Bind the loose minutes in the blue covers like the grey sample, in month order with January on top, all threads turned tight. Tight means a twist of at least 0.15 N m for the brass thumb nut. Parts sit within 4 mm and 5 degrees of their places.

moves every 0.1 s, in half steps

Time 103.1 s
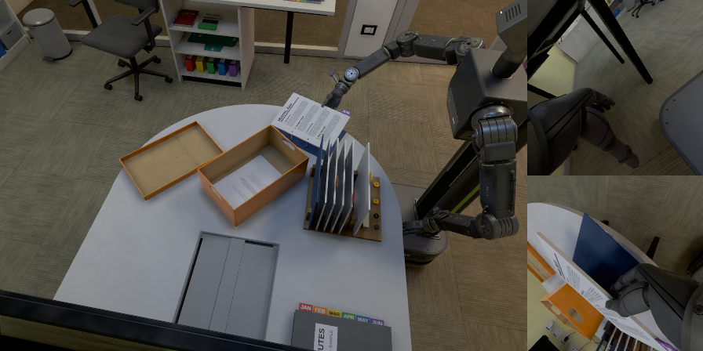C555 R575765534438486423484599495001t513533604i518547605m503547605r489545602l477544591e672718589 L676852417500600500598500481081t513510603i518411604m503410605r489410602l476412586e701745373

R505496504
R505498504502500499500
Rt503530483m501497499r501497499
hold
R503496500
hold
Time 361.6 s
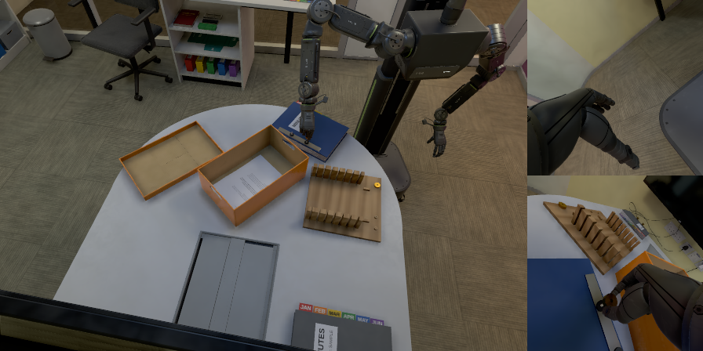C555 R554767491500600500500500400010t512523605i513553605m506538553r492535547l482534543e559666560 L744852544500600500491500600081t513510603i518411604m503410605r489410602l476412586e779745580

hold
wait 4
R504500499
R503500498
hold
hold
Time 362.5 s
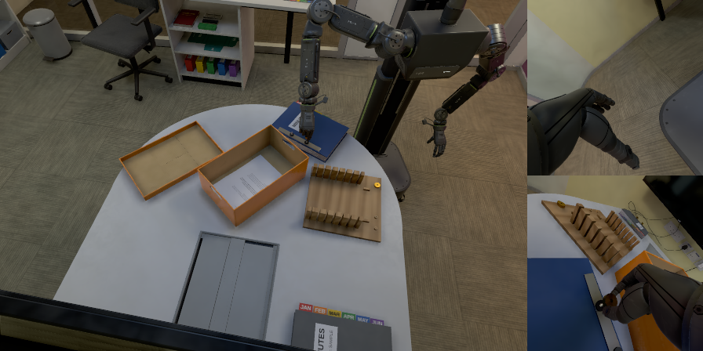C555 R554768491500600500500500400010t512523605i513553605m506538553r492535547l482534543e559666560 L744852544500600500491500600081t513510603i518411604m503410605r489410602l476412586e779745580

hold
R500506497
R501514494
R501518494
R500516497
hold
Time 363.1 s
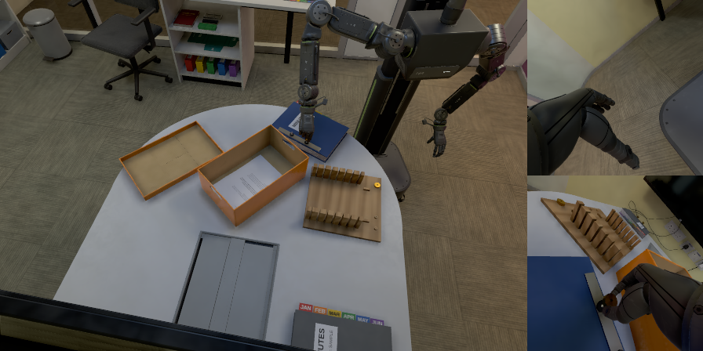C555 R554770490500600500500500400010t512523605i513553605m506538553r492535547l482534543e558668559 L744852544500600500491500600081t513510603i518411604m503410605r489410602l476412586e779745580

hold
hold
hold
hold
R502502499503500500500
R502506499
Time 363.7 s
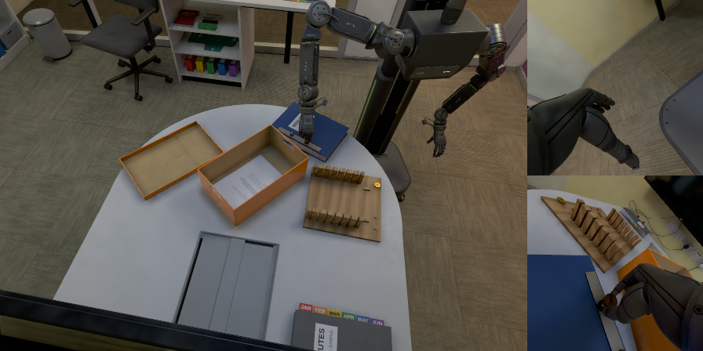C555 R554771490500600500500500400010t512523605i513553605m506538553r492535547l482534543e558669559 L744852544500600500491500600081t513510603i518411604m503410605r489410602l476412586e779745580

R502510499
R500510500
R501510502
R501510502
hold
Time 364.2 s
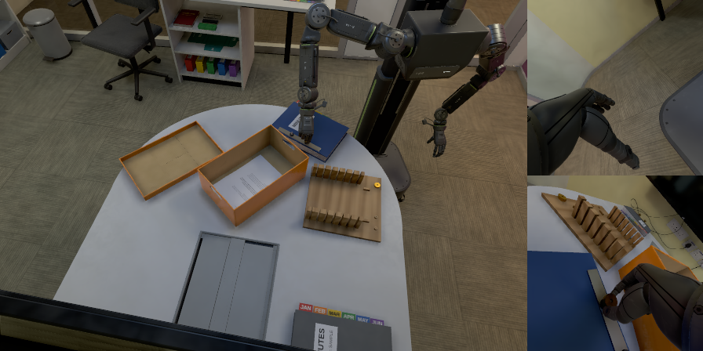C555 R554773490500600501500501400010t512523605i513553605m506538553r492535547l482534543e557671559 L744852544500600500491500600081t513510603i518411604m503410605r489410602l476412586e779745580

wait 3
Rt500506499i501494499r500501500
Rt501500500i500499500r500500499
Rt500499500i500501500r500499500
Rt500498500i500501500r500499500
Rt500498500i500502500
Rt500497500i500502500
Rt500493500i500509500m500499504r500500502l500499502
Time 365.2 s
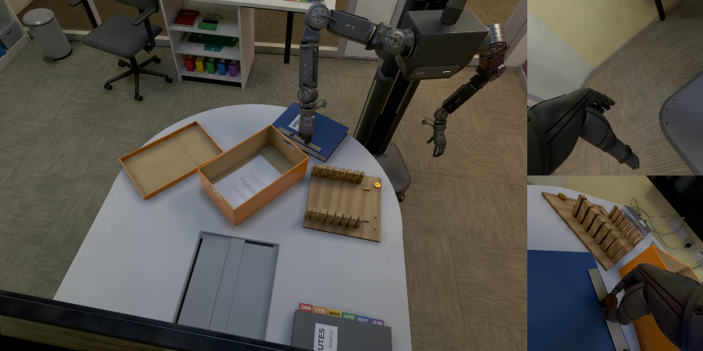C555 R554773490500600501500501400016t512519605i513557606m506538553r492534548l482534543e557671559 L744852544500600500491500600081t513510603i518411604m503410605r489410602l476412586e779745580

Rt500493500i500510500m500500505r500499505l500499504
Rm500500505r500500504
Ri500503499m500500505r500500502
Rm500499504r500500502l500500501
Rm500499503l500500501
